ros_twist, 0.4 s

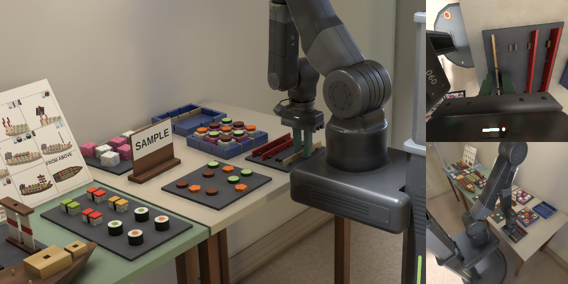R 287 -99 25, 0 0 -100, 100 -2 0, 21. Base. Camera -763 1358 800, 64 -67 -38, -74 -67 -6

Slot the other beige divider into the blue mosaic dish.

twist: {linear: {x: 0.000, y: -0.001, z: 0.000}, angular: {x: 0.00, y: 0.00, z: 0.00}}
gripper: {position: 0.000}
cmd_vel: {linear: {x: 0.000, y: 0.000}, angular: {z: 0.000}}
